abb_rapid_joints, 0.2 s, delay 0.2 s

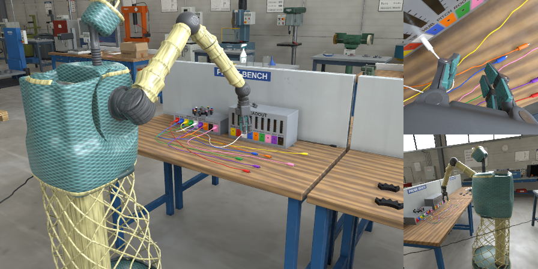R joints 132 -7 -16 100 25 -34 17, 778 -321 120, 5 -6 -100, -69 -72 1, 56. Torso joints 700. Base. Camera -948 -1403 774, 73 60 -32, 63 -78 -2
MoveAbsJ [132.3,-7.1,-16.4,99.7,25.2,-33.7,17.0], vmax, fine, tool0;
g_MoveTo 55.6;
Set_torso [700.3];
Set_base [0.0,0.0,0.0];

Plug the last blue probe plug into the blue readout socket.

MoveAbsJ [131.9,-8.8,-21.0,102.4,32.1,-33.7,26.5], vmax, fine, tool0;
